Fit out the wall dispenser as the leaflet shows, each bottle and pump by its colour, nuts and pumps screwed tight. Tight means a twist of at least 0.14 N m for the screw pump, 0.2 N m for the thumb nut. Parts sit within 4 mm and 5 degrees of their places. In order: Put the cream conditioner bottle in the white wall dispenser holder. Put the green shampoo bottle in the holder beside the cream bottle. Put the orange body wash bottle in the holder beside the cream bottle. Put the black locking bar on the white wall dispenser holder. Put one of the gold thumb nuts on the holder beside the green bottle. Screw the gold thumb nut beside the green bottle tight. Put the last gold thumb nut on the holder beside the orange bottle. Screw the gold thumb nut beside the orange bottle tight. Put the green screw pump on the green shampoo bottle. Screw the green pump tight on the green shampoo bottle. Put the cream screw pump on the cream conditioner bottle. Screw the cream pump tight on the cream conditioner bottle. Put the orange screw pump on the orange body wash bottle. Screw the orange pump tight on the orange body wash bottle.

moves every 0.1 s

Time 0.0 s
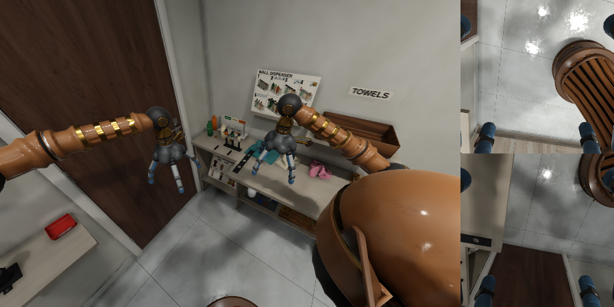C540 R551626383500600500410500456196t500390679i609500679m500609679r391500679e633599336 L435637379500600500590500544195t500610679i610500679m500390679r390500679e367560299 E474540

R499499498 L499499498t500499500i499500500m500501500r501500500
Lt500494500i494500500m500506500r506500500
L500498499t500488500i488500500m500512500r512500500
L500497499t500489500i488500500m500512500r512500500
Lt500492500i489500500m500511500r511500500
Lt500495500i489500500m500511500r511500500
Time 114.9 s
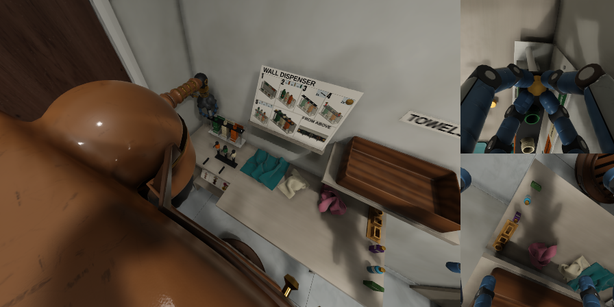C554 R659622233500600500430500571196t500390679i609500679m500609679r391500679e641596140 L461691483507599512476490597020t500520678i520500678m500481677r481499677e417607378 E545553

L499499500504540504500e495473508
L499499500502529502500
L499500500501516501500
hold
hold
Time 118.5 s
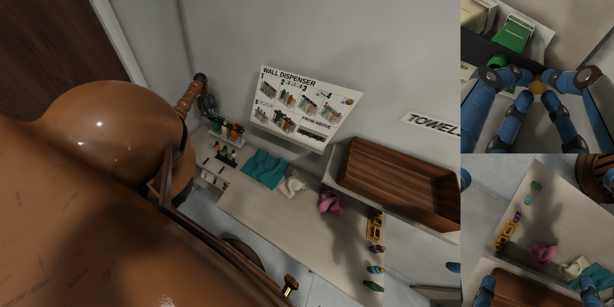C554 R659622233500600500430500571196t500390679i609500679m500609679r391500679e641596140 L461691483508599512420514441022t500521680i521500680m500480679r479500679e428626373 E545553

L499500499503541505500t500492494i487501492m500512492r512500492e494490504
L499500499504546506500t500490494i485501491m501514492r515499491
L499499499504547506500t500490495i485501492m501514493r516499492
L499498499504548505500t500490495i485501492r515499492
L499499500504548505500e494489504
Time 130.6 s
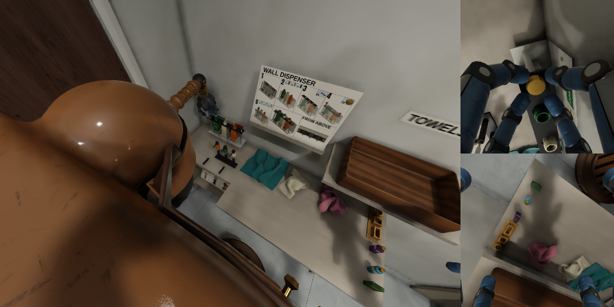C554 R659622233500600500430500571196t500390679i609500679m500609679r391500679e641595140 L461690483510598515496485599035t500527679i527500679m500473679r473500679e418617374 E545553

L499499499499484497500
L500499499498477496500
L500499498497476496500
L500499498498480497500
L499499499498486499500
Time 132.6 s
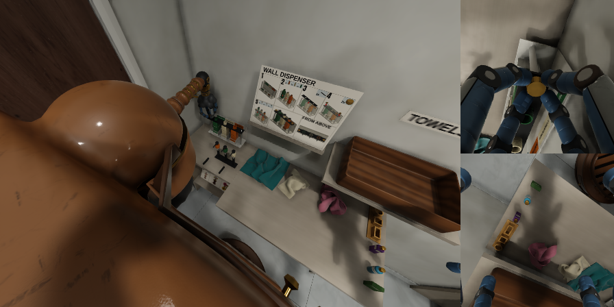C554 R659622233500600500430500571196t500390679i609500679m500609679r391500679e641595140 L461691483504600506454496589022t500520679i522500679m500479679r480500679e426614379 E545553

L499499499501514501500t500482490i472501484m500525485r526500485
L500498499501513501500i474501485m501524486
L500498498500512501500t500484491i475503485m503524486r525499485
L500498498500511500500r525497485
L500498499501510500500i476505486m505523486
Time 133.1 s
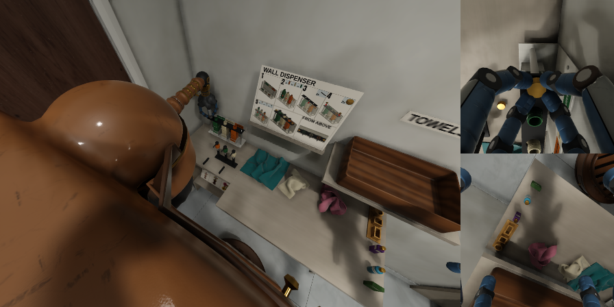C554 R659622233500600500430500571196t500390679i609500679m500609679r391500679e641595140 L461691483504600506477495597019t500518678i519497678m497480678r481503679e426614379 E545553

L500498499501509501500
L500498498501508501500i476507486m508523486r525494485
L500498498500507500500
L500498499500506500500i477509486m509523486r525492484
L500498498500505500500
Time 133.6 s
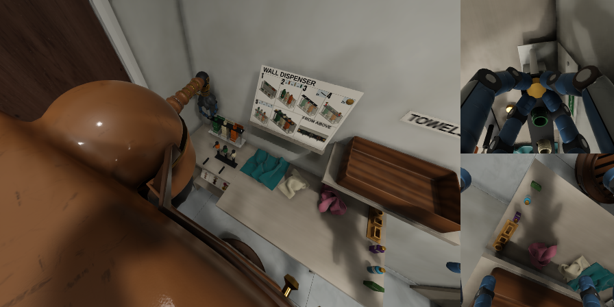C554 R659622233500600500430500571196t500390679i609500679m500609679r391500679e641595140 L461691483504600506490495599019t500518678i519496678m495480678r481503679e425613379 E545553

L500498498501505500500i476511486m511523486r525491485
L500498498501505500500
L500498498500504500500i476513485m512523486r524490485
L500498498500504501500
Li475514484m513523486r524488485
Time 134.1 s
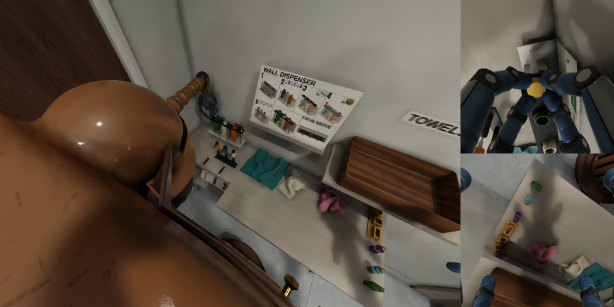C554 R659622233500600500430500571196t500390679i609500679m500609679r391500679e641595140 L461691483504600506497494600019t500519678i520496679m496480678r482504678e425613379 E545553

L499498499500503500500
Lt499483490i474515484r523487485
hold
Lt499483491i474517484m514523486r523486486
hold
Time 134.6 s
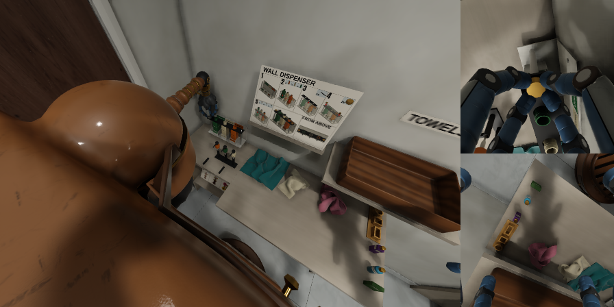C554 R659622233500600500430500571196t500390679i609500679m500609679r391500679e641595140 L461691483504600506498494600019t500518678i520496679m497480678r482503678e425613380 E545553

L499497498502501499500t500491496i486505493m504512494r512496494
L499496498503501498500t500500499i500499500m499500500r500501500
L498495498504501498500t500501500i501500500m499499500r499501500
L499494498504501497500t500501499m501499499r499500499
L499495497503501498500t500502499i502501499m501499499r499499499
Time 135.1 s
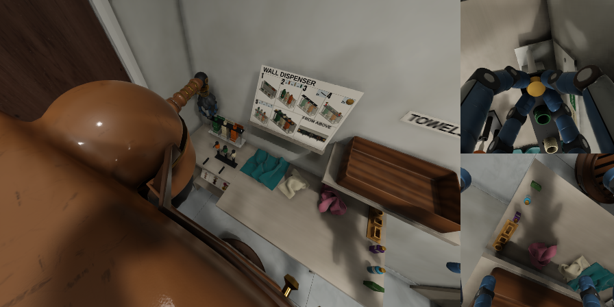C554 R659622233500600500430500571196t500390679i609500679m500609679r391500679e641595140 L461690483507599511499489599023t500520679i522496680m495477679r480504679e421615376 E545553

Lt500503499i503500499m501498499r498499499
Lt500506500i506502500m502494500r493498500
Lt500505501i505503501m503496501
Li503503500r495498501
L499497498t500505501i505502500m502496501r494498501
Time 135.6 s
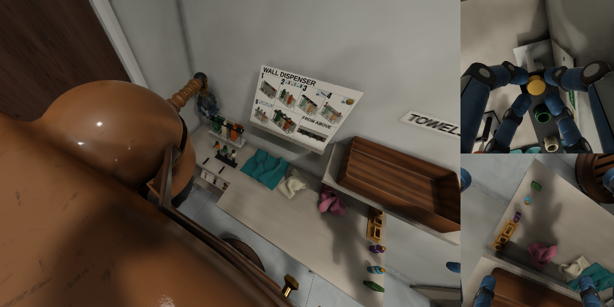C554 R659622233500600500430500571196t500390679i609500679m500609679r391500679e641595140 L461690483507599512499488599034t500526679i527499679m499473679r473502679e420616376 E545553

L499493498t500510500i509501500m501491500r490498500
L499490496500499499500
L500489493500497499500e495497499
L501489490499494499500
L502488487498492499500
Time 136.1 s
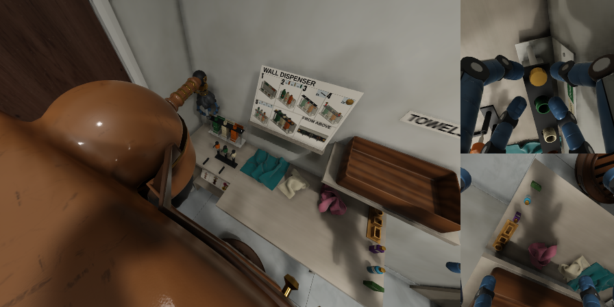C554 R659622233500600500430500571196t500390679i609500679m500609679r391500679e641596140 L461686480508599512494489599052t500536679i536499679m500464679r464500679e417615374 E545553

L503490484497489499500
L505493482497486499500
L507497481497484498500
L507499481497483498500
L508501480496483499500
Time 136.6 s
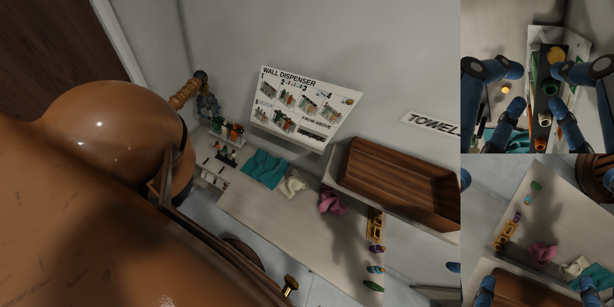C554 R659622233500600500430500571196t500390679i609500679m500609679r391500679e641596140 L464683471508599509467494594052t500536679i536499679m500464679r464500679e414620370 E545553

L508501481496483499500
L508503482497483499500
L508503483497483499500e502509495
L508504483496482499500e503508496
L508504483496482499500
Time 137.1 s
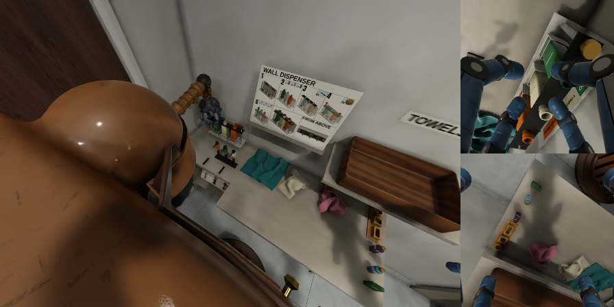C554 R659622233500600500430500571196t500390679i609500679m500609679r391500679e641595140 L468685462507600506437500578052t500536679i536499679m500464679r464500679e414627366 E545553

L508505484497483499500
L508505484497483499500
L508504484497483499500
L508504484496483499500
L507505485496483500500
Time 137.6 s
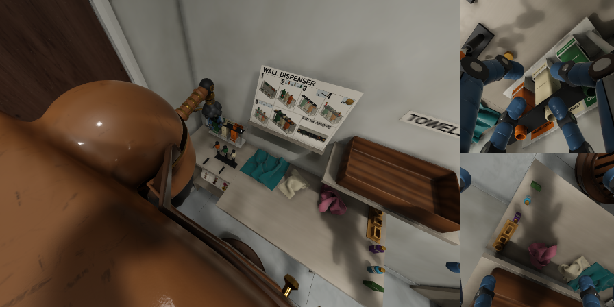C554 R659622233500600500430500571196t500390679i609500679m500609679r391500679e641595140 L473688453508600503415505552052t500536679i536499679m500464679r464500679e417634361 E545553

L507505486497483500500
L506505487497483500500
L505505489497483500500
L505506490497483500500e507507498
L505506491497482500500e507506498
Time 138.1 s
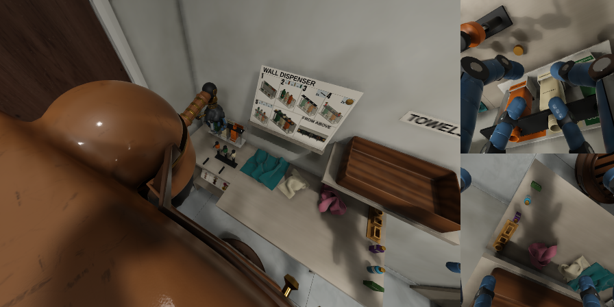C554 R659622233500600500430500571196t500390679i609500679m500609679r391500679e641595140 L476691447507600500403507521052t500536679i536499679m500464679r464500679e420640358 E545553

L504505492497482500500
L504506493497483500500
L503509493497484500500
L504514493497486500500
L504520495498489501500
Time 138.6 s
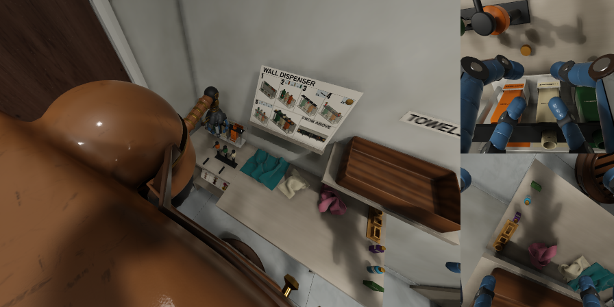C554 R659622233500600500430500571196t500390679i609500679m500609679r391500679e641596140 L479697443508600496401507489052t500536679i536499679m500464679r464500679e425645355 E545553

L504524497499492501500
L504527497499494500500
L503526498
L502522499500499500500
L501515499
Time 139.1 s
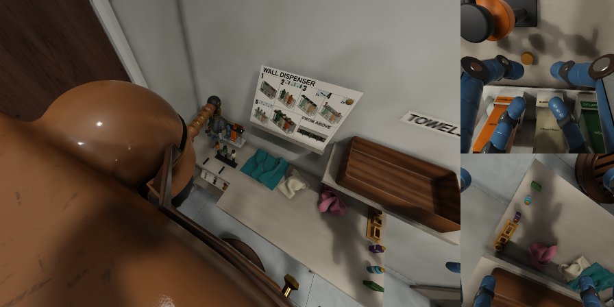C554 R659622233500600500430500571196t500390679i609500679m500609679r391500679e641596140 L481711442508600495402506479052t500536679i536499679m500464679r464500679e429650353 E545553

L500508499
L500503499
hold
hold
hold
L500504499e499499501
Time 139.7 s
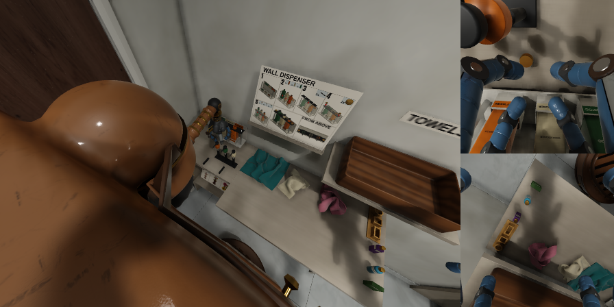C554 R659622233500600500430500571196t500390679i609500679m500609679r391500679e641596140 L481713442508600495402506479052t500536679i536499679m500464679r464500679e430650352 E545553

L500509499
L500515498
L501521498
L502525498501500500500
L501527498
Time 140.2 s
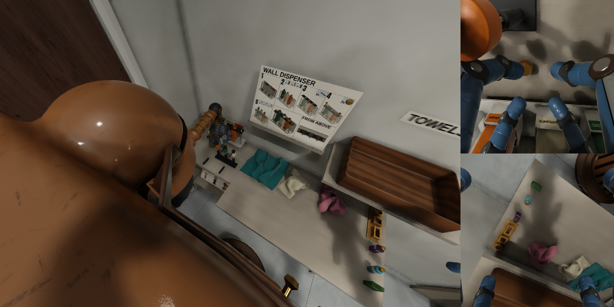C554 R659622233500600500430500571196t500390679i609500679m500609679r391500679e641595140 L482723442508600495402506479052t500536679i536499679m500464679r464500679e431652351 E545553

L501524498
L501520498
L500515498
L500510499
L500506499
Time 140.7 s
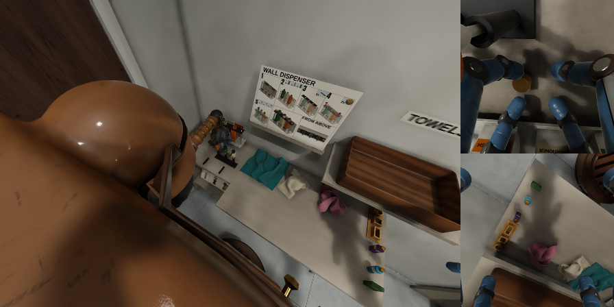C554 R659622233500600500430500571196t500390679i609500679m500609679r391500679e641595140 L483733441507600495402506479052t500536679i536499679m500464679r464500679e434654350 E545553

L500503499
hold
hold
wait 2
Lt500498500i496501499m500502500r502500500
Lt500495500i494501499m500505500r508500500
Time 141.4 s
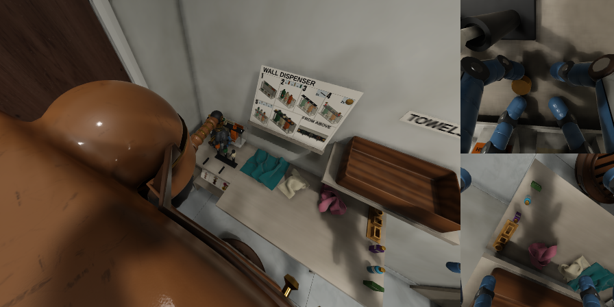C554 R659622233500600500430500571196t500390679i609500679m500609679r391500679e641595140 L483734441507600496402506479050t500535679i534500679m500465679r465500679e434654350 E545553

L499499499i494500500r504500500
Lt500495500i496500500m500505500r505500500
Lt500495500i495500500m500505500r505500500
Lt500500499i499500500m500501500r501500500
Lt500499499i495500498m501504498r504500498
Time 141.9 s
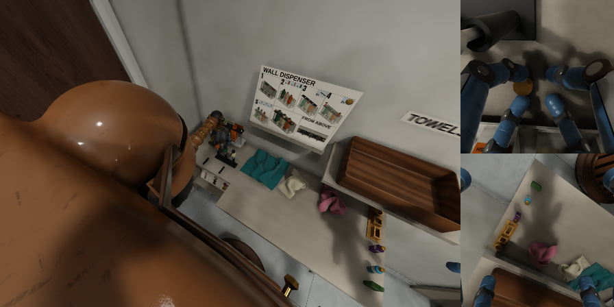C554 R659622233500600500430500571196t500390679i609500679m500609679r391500679e641595140 L483734441507600496402506479040t500529678i529501679m499470679r471500679e434654350 E545553

Lt500496498i491499496m501508496r507500496
Lt500494497i489499494m501511494r509500495
Lm501509495
Lt500497499i491498496m503509496r504500498
Li492497497r502500500
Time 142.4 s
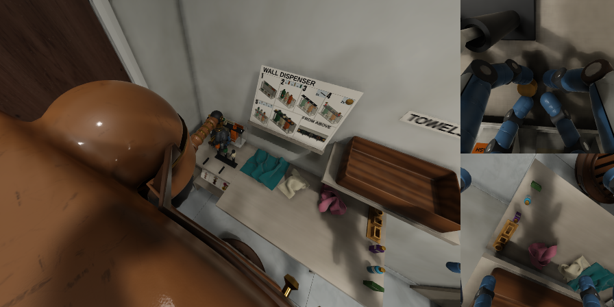C554 R659622233500600500430500571196t500390679i609500679m500609679r391500679e641595140 L483734441507600496402506479028t500523675i524504676m496475676r481500674e434654350 E545553

hold
hold
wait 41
L498499500
L497498500
L493498501
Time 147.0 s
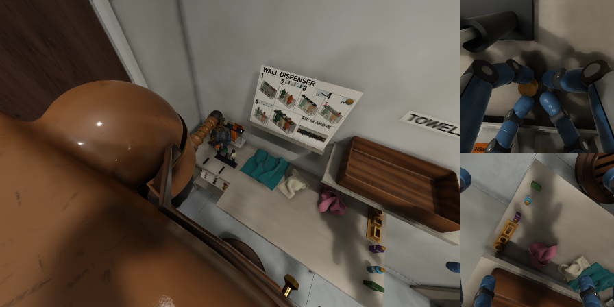C554 R659622233500600500430500571196t500390679i609500679m500609679r391500679e641595140 L482734441507600496402506479027t500523675i524504677m496476676r481500674e434654350 E545553

L488498503e494495504
L482498505
L478498506
L479500506
L480500506
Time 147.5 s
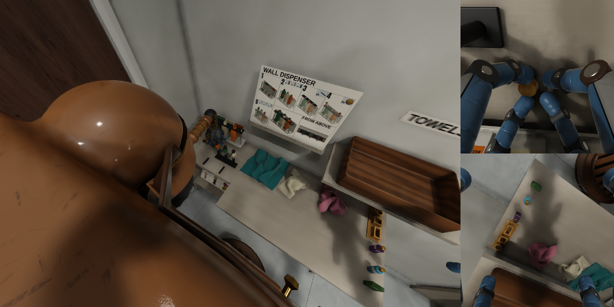C554 R659622233500600500430500571196t500390679i609500679m500609679r391500679e641595140 L472734445508600495402507479027t500523675i524504677m496476676r481500674e430652351 E545553

L485501504
L490501502
L495501500
L498501500
hold
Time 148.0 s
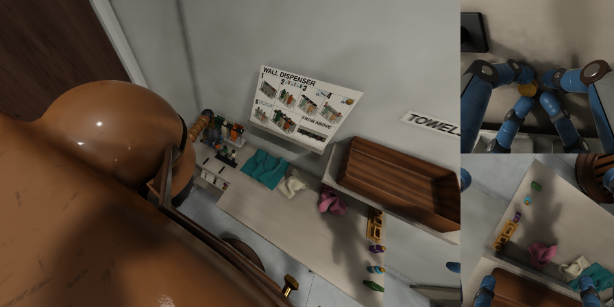C554 R659622233500600500430500571196t500390679i609500679m500609679r391500679e641595140 L468735446508600495402506479027t500523675i524505676m496476676r481500674e429651351 E545553

hold
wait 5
Lt500501500i495496497m504505498r499500500
Lt500506502i502496500m504498501r492500503
Lt500512503i510496502m504491502r485500504
Lt500512503i512496503m504489503r484500504
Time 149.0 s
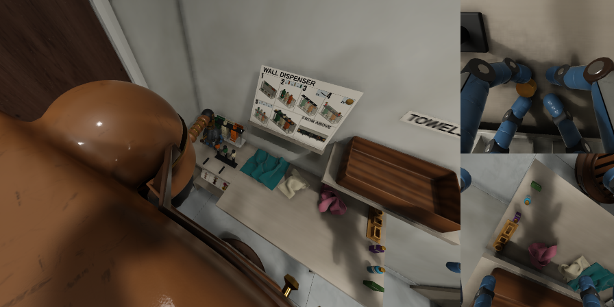C554 R659622233500600500430500571196t500390679i609500679m500609679r391500679e641595140 L469735446507600496402506479041t500531678i529502677m498470677r471500677e429651351 E545553

Li511496502m503489502
Lt500505501i506498501m501494501r495500501
Lt500504501i502500500m501498500
Lt500504501
L499498499m500501500r498500501
L499493499t500504502
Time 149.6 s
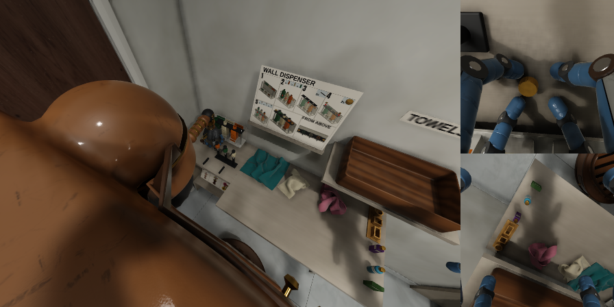C554 R659622233500600500430500571196t500390679i609500679m500609679r391500679e641595140 L469734446507600496402506479054t500537679i537500679m500463679r464500679e429651351 E545553

L499488500t500501501r499500500
L500486500t500499500
L500490499t500498499r501500500
L500495499
hold
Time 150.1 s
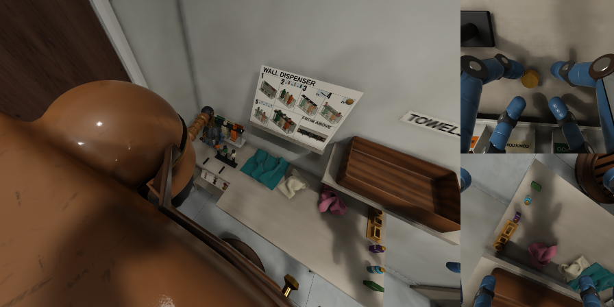C554 R659622233500600500430500571196t500390679i609500679m500609679r391500679e641595140 L469730446507600496402506479053t500537679i537500679m500464679r464500679e428651351 E545553

hold
L497496498500501500500t500498500i497500500m500503500r503500500
L496492498499503500500t500495500i495500500m500504500r504500500
L496486498499505499500t500497499i495500498m500505498r505500498
L498481498499506499500t500488495i482500492m500518492r519500492
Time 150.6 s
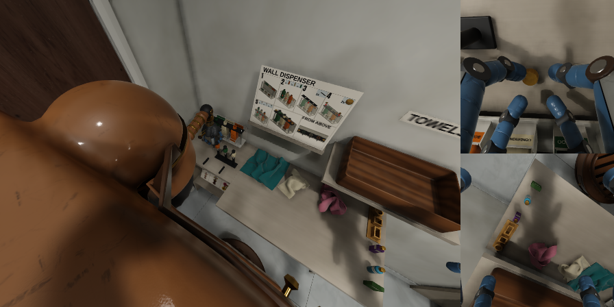C554 R659622233500600500430500571196t500390679i609500679m500609679r391500679e641595140 L467725445508600494401507484044t500532678i531500678m500469678r469500678e427650351 E545553

L500477498499506499500t500498499i497500499m500504499r504500499
L502476498499507499500t500492497i489500495m500512495r512500495e494490508
L504477498499506499500t500505503i508500504m500491504r491500504
L506480499499505499500i507500504m500492504
L506485499499503499500
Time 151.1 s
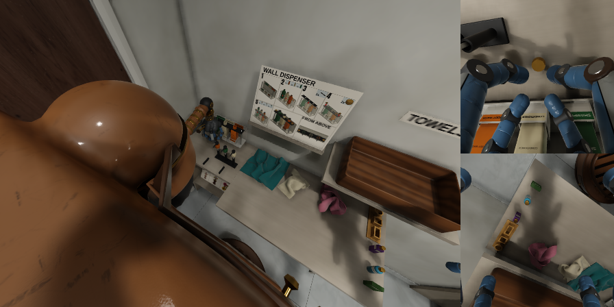C554 R659622233500600500430500571196t500390679i609500679m500609679r391500679e641596140 L470714445508599492400508495041t500531678i530500678m500470678r471500678e424647353 E545553

L505490499
L503495499
L501498499
hold
L499500499500501500500
hold
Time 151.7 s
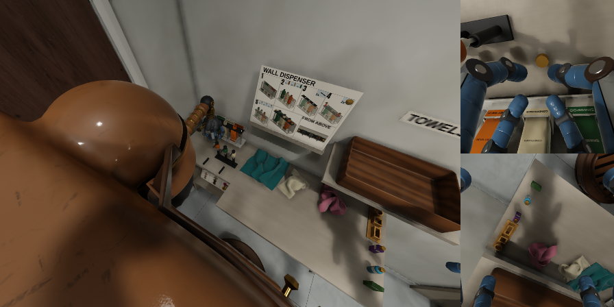C554 R659622233500600500430500571196t500390679i609500679m500609679r391500679e641596140 L471712445509599492400508496043t500532679i531500679m500469679r469500679e424646354 E545553

hold
L497500498501501500500t500498500i499500500m500502500r501500500
L493502497501502501500t500496499i494500498m500507498r506500498
L492507496502504502500t500498500i499500500m500501500r501500500
L494513496503505502500t500496498i493500497m500507497r506500497
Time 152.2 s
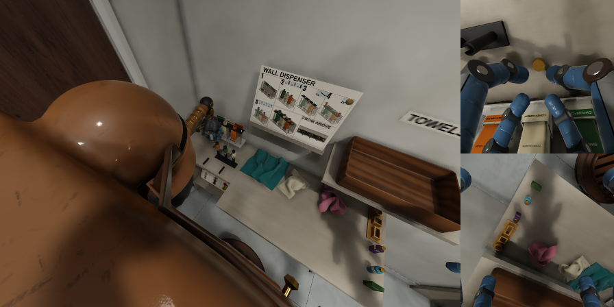C554 R659622233500600500430500571196t500390679i609500679m500609679r391500679e641596140 L469714444507600493400507500037t500529678i528500678m500473678r472500678e423647353 E545553

L497519497503506503500t500501501i502500501m500498501r498500501
L500522499504507503500
L504525499504506503500t500502501r497500502
L506525500503505503500
L508523500502504502500m500499500
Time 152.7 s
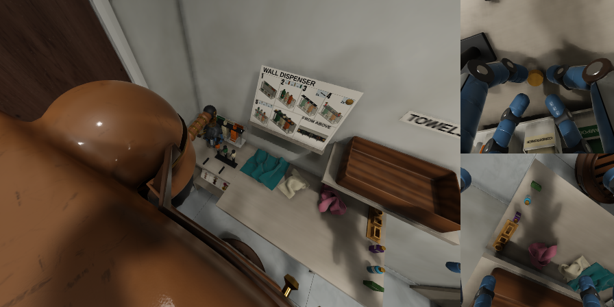C554 R659622233500600500430500571196t500390679i609500679m500609679r391500679e641596140 L470727444501600498401501511039t500530679i529500679m500471679r470500679e425650350 E545553

L507518500502502501500e506501503
L503513500
L500509500
L500506499
L500503499
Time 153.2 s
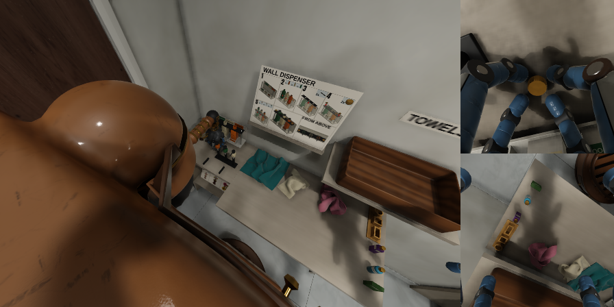C554 R659622233500600500430500571196t500390679i609500679m500609679r391500679e641596140 L472734444500600500401500513039t500530679i530500679m500470679r470500679e427651350 E545553

L499501499
hold
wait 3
Lt500497500i497500500m500503500r503500500
Lt500492500i492500500m500508500r508500500
Lt500488500i488500500m500512500r512500500
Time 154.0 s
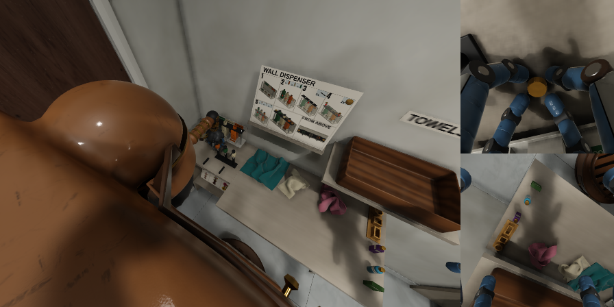C554 R659622233500600500430500571196t500390679i609500679m500609679r391500679e641596140 L471735444500600500401500513033t500526679i527500679m500473679r473500679e427651350 E545553

Lt500498500i497500499m500503499r503500499
Lt500494497i491500495m500510495r510500495
Lt500491494i486500492m500515491r514500492
Lt500488494i483500491m500517491r517500491
L499496499
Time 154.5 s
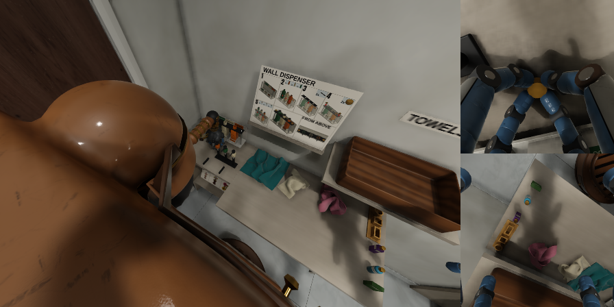C554 R659622233500600500430500571196t500390679i609500679m500609679r391500679e641596140 L471735444500600500401500513020t500520678i520500677m500480677r480500677e427651350 E545553

L499492499t500490495r515500492
L496485499500499499500
L493478499500497499500
L490469499499496499500
L489463499499495498500
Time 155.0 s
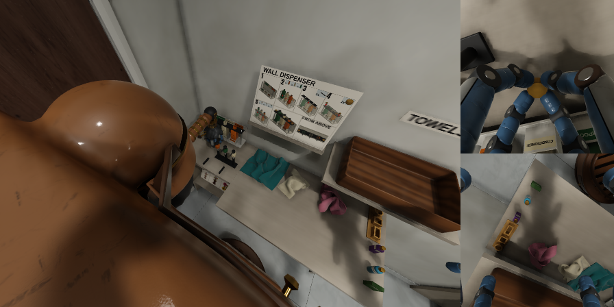C554 R659622233500600500430500571196t500390679i609500679m500609679r391500679e641596140 L469725444501600500400501510020t500520678i520500677m500480677r480500677e424650349 E545553

L493458499499494497500
L499456499498494497500e492490508
L509457498498494498500e497488512
L519458497498495498500e503490514
L530461498498496498500e509491517
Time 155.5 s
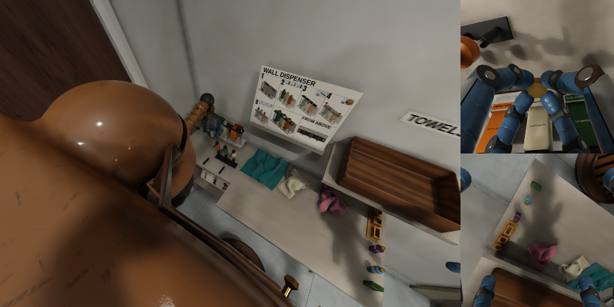C554 R660622233500600500430500571196t500390679i609500679m500609679r391500679e641596140 L472702443506600498400506498020t500520678i520500677m500480677r480500677e421646352 E545553

L537464498499496499500e514490520
L541467498499496499500
L543469500498496498500e515484524
L544475501498495497500e513480526
L545480502499495497500e519484523
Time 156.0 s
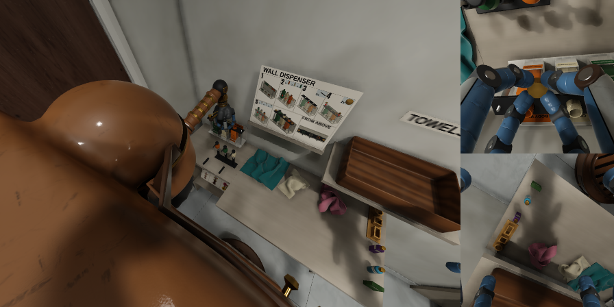C554 R659622233500600500430500571196t500390679i609500679m500609679r391500679e641595140 L494685443509600497401508489020t500520678i520500677m500480677r480500677e428639363 E545553

L544488503499495497500e525490519
L541495503498495497500
L534501503499495498500
L526504503500496498500
L517506502500497498500
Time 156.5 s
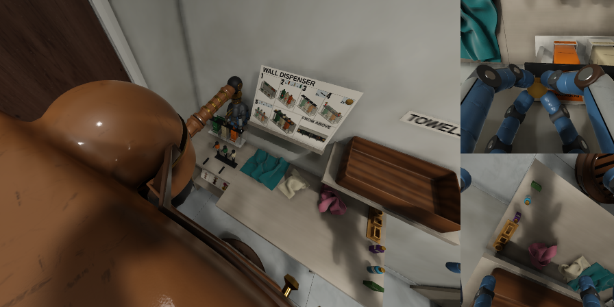C554 R659623233500600500430500571196t500390679i609500679m500609679r391500679e640596140 L515683445513599495403511480020t500520678i520500677m500480677r480500677e440636370 E545553

L510506501
L504504500
L501501500
hold
hold
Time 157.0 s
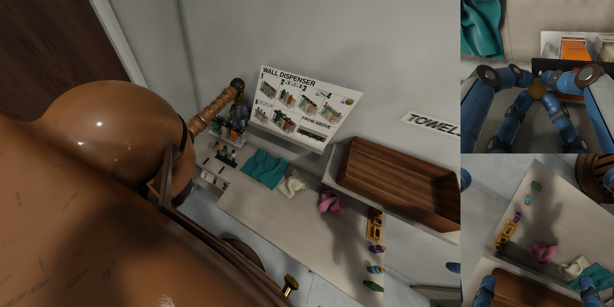C554 R659622233500600500430500571196t500390679i609500679m500609679r391500679e641596140 L518685446514599495403512479020t500520678i520500677m500480677r480500677e442637371 E545553

hold
hold
L498498499
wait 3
L499501500
L499503500
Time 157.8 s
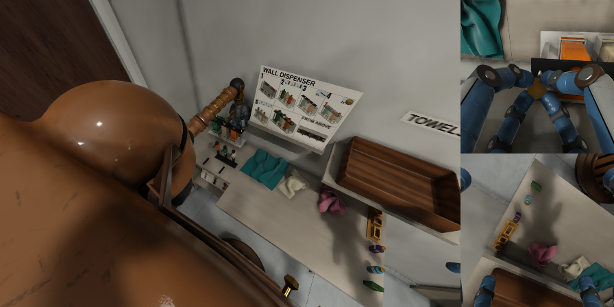C554 R659622233500600500430500571196t500390679i609500679m500609679r391500679e641596140 L518685446514599495403513479020t500520678i520500677m500480677r480500677e442637371 E545553

L498506499
L497508499
L497507500
L498504500
L499503499
